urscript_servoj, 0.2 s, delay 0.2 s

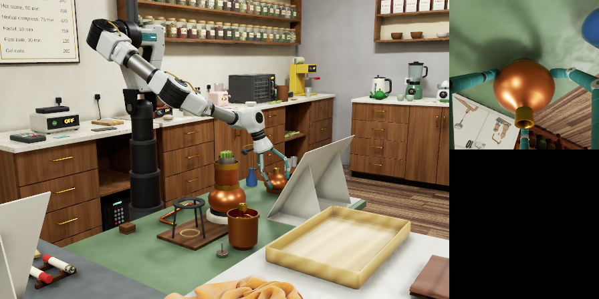R joints 55 -8 -103 63 46 -55 -13, 549 254 770, 25 21 -94, -20 97 16, 94, tips 0 -53 199, 46 28 199, -47 28 199. Torso joints 501. Base. Camera 1516 -1332 1292, -60 77 -20, 79 61 -1
servoj([0.9679, -0.1318, -1.8026, 1.1054, 0.8006, -0.9624, -0.2242])
rq_move(117)
set_thumb([0.000, -0.053, 0.199])
set_index([0.046, 0.028, 0.199])
set_middle([-0.047, 0.028, 0.199])
set_torso([0.501])
set_base([0.000, 0.000, 0.0000])

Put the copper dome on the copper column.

servoj([1.0154, -0.0937, -1.7662, 1.2266, 0.8091, -1.0454, -0.1982])
rq_move(139)
set_thumb([0.000, -0.023, 0.194])
set_index([0.008, 0.004, 0.191])
set_middle([-0.007, 0.004, 0.191])
